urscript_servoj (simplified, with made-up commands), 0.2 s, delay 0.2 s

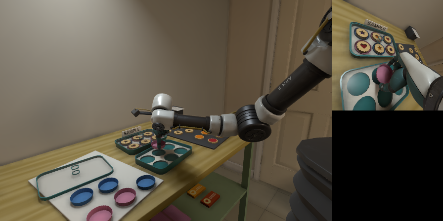R joints 15 33 80 -4 -88 77, 430 -562 62, 0 0 -100, 11 -99 0, 40, tips 15 8 124, 15 83 125, 6 43 69, -10 41 61, -21 40 55. Torso joints 430. Base. Camera 384 191 411, 1 -97 -26, -100 0 -3
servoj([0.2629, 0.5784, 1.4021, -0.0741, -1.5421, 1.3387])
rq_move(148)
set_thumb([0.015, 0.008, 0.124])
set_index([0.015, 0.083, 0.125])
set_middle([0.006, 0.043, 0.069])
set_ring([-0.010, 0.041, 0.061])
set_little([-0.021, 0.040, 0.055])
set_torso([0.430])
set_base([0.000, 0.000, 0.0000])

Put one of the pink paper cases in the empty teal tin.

servoj([0.2634, 0.5686, 1.3796, -0.0853, -1.5206, 1.3423])
rq_move(186)
set_thumb([0.015, 0.013, 0.124])
set_index([0.015, 0.079, 0.125])
set_little([-0.020, 0.040, 0.056])
set_base([0.000, 0.000, -0.0002])
